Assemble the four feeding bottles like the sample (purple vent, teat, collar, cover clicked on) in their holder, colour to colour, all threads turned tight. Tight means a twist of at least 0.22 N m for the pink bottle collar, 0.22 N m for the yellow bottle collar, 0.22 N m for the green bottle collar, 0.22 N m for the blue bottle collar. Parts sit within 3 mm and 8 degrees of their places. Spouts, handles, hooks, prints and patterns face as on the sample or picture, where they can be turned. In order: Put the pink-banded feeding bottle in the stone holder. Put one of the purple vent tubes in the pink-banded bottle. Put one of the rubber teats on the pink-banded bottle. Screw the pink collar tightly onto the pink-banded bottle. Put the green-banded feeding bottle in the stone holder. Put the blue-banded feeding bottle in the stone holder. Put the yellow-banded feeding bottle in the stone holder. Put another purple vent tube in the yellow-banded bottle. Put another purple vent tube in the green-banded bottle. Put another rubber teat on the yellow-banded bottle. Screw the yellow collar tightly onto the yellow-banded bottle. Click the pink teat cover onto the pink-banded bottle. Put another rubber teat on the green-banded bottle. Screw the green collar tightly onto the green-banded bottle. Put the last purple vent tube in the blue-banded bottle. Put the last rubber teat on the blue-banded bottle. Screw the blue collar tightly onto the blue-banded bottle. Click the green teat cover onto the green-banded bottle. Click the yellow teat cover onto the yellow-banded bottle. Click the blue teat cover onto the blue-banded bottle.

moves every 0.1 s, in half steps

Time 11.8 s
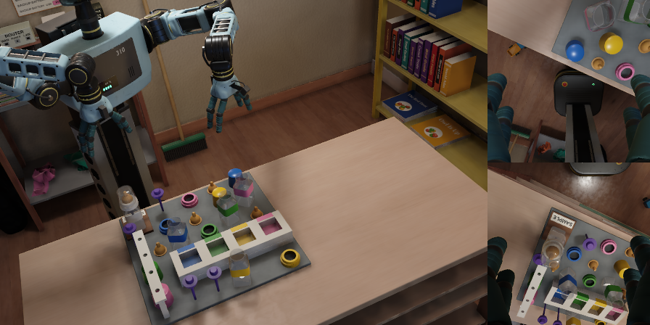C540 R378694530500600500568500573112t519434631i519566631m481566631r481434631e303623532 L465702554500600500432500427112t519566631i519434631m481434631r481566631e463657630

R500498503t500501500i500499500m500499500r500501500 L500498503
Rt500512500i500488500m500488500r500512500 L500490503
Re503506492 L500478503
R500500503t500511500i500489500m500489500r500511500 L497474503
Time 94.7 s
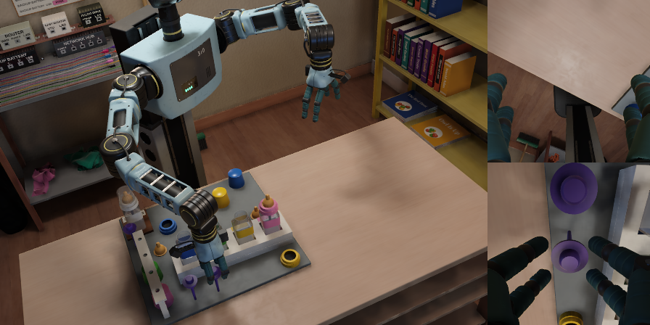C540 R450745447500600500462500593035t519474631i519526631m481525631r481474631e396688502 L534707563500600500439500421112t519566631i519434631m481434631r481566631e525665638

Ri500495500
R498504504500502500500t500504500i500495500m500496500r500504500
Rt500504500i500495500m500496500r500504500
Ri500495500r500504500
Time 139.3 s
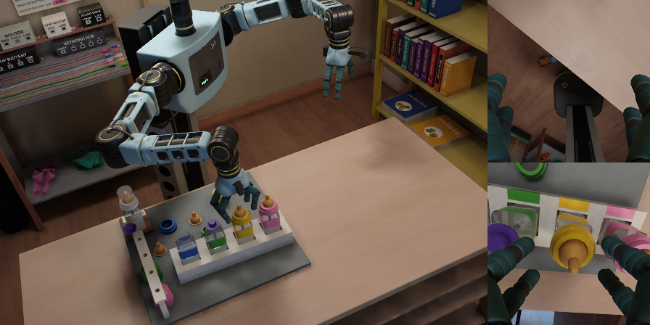C540 R467726482504600502584496554068t518457631i519541631m481541631r481459631e394683506 L551707591500600500453500411112t519566631i519434631m481434631r481566631e529666663

R448432466509408489500t500491500m500510500
R432454454510402491500
R422482446512398492500
R418504444513398494500
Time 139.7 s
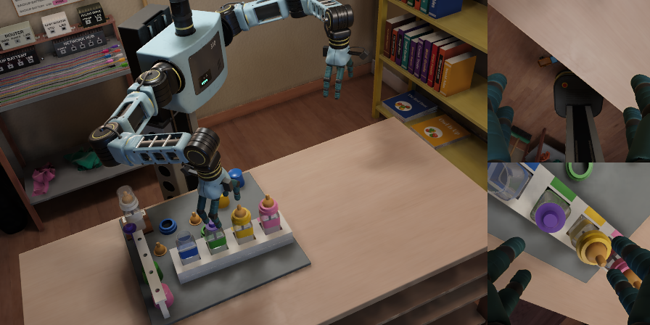C540 R457719475506599511545488588080t519452631i519548631m481548631r481452631e390682507 L551707591500600500453500411112t519566631i519434631m481434631r481566631e529666663

R418520442514398495500
R420530443514398498500
R420536443513396499500
R419536446513396502500
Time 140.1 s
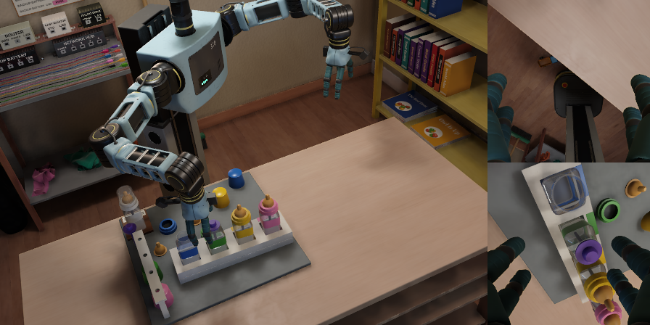C540 R444723465499598520491480598080t519452631i519548631m481548631r481452631e390683507 L551707591500600500454500411112t519566631i519434631m481434631r481566631e529666663

R419538446512396505500
R419538446514398506500
R419538446512398508500
R421538447509396510500
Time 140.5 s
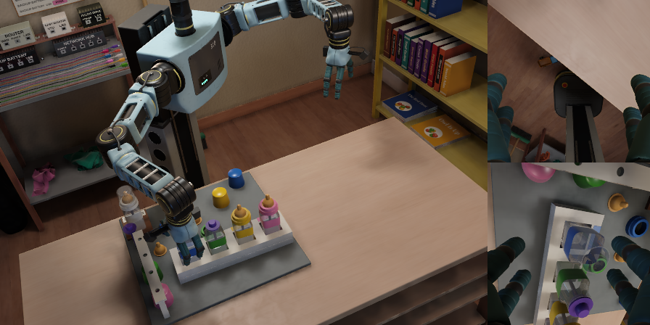C540 R431730457484596523442472577080t519452631i519548631m481548631r481452631e394684506 L551707591500600500453500411112t519566631i519434631m481434631r481566631e529666663

R422540446508396512500
R422542449506396513500
R425548449505396514500
R429554454503396516500
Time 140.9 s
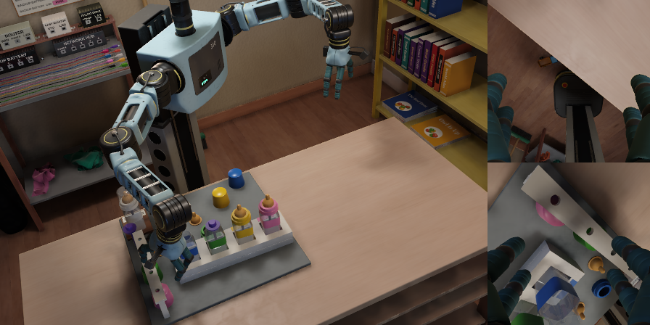C540 R419737448468594514412465534080t519452631i519548631m481548631r481452631e396685505 L551707591500600500453500411112t519566631i519434631m481434631r481566631e529666663

R440562463501400516500
R453566472498408515500
R470550484499434511500
hold
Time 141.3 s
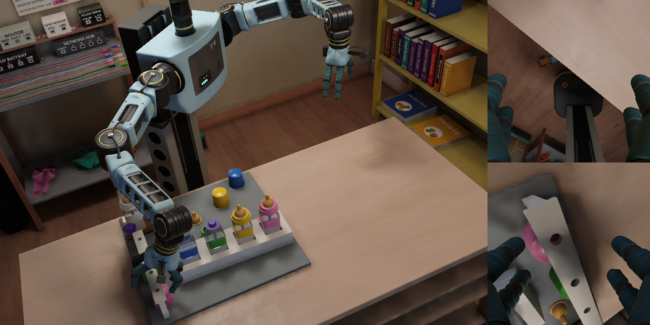C540 R412746443458591497410458492080t519452631i519548631m481548631r481452631e391686507 L551707591500600500454500411112t519566631i519434631m481434631r481566631e529666663

R494510500
hold
R500500503
hold
R498502504
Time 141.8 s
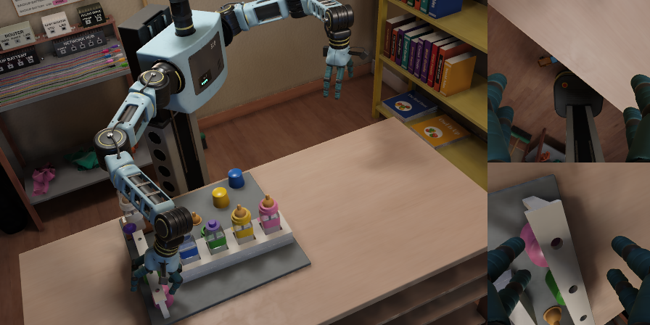C540 R411747442458591496410458488080t519452631i519548631m481548631r481452631e390687507 L551707591500600500454500411112t519566631i519434631m481434631r481566631e529666663

R500520503497500500500
R500540503
R500550503
R498550504
